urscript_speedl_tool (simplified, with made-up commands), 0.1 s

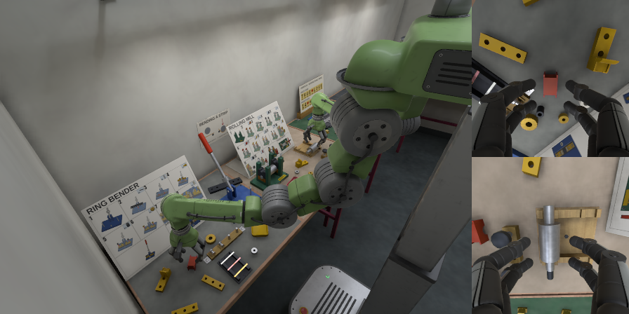R 409 768 1196, -1 100 0, -71 0 70, 56, tips 19 -36 146, 18 36 146, -18 36 147, -18 -36 147. L -221 775 496, 0 100 0, -100 0 8, 43, tips 18 29 147, 18 -29 147, -18 -29 147, -18 29 146. Base. Camera 841, -4 58 82, 100 7 0

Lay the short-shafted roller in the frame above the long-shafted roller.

right: speedl(in_tool([0.006, -0.004, 0.108, 0.05, 0.00, 0.05]), a=5)
right: rq_move(140)
right: set_thumb([0.000, 0.000, 0.000])
right: set_index([0.000, 0.000, 0.000])
right: set_middle([0.000, 0.000, 0.000])
right: set_ring([0.000, 0.000, 0.000])
left: speedl(in_tool([0.000, 0.000, 0.000, 0.00, 0.00, 0.00]), a=5)
left: rq_move(167)
left: set_thumb([0.000, 0.000, 0.000])
left: set_index([0.000, 0.000, 0.000])
left: set_middle([0.000, 0.000, 0.000])
left: set_ring([0.000, 0.000, 0.000])
set_base([0.000, 0.000, 0.00])
